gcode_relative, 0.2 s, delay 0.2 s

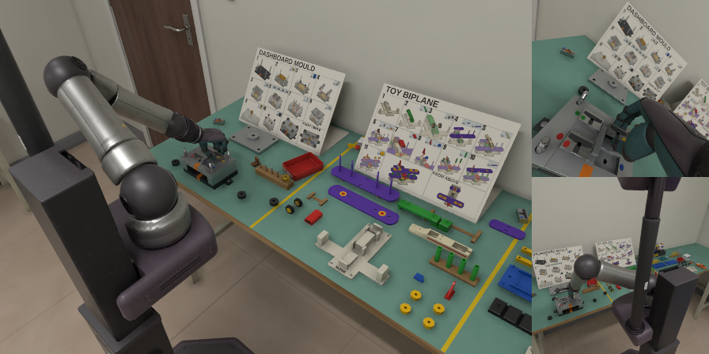R 473 322 82, 12 -1 -99, 99 -5 12, 18, tips 14 31 124, 24 63 125, 6 64 125, -10 43 56, -22 42 51. Base. Camera -234 -682 941, 53 57 -63, 69 -72 -8

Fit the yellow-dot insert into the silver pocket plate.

G91 G1 X2.6 Y-1.3 Z-0.5 A0.2 B0.7 C1.5 S3.6
